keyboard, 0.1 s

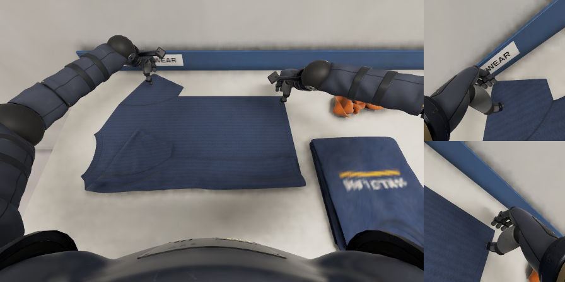R 251 534 501, 0 100 5, 0 -5 100, 42, tips 15 19 125, 21 75 125, 4 76 125, -12 76 122, -28 78 109. L -235 534 602, 0 100 5, 0 5 -100, 50, tips 15 -15 125, 21 -80 125, 4 -80 125, -12 -80 121, -27 -82 109. Base. Head 0 60. Camera 1386, 0 87 50, 100 0 0

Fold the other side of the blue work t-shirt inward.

R> d1 f6 w1 L> a1 f6 w3 x1
